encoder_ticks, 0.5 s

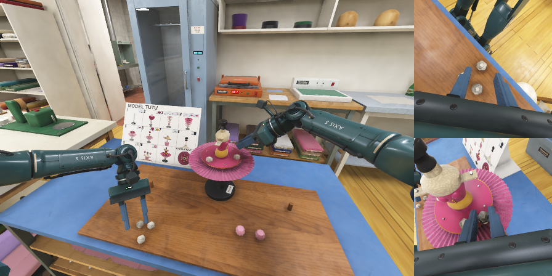R joints 93 8 -96 44 -46 57 -56, 640 62 220, 13 73 -67, 98 -17 0, 20. L joints 86 68 -107 92 -58 88 -121, 349 326 61, -47 -40 -79, -65 76 0, 42. Torso joints 392. Base. Camera 116 27 526, 83 27 -48, 30 -95 0
3110,2135,961,2549,1524,2694,1412,20,3024,2821,833,3095,1383,3048,667,42,392,0,0,2048

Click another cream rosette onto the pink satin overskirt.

3093,2059,969,2449,1526,2709,1388,0,3024,2821,833,3095,1384,3048,667,42,392,0,0,2048
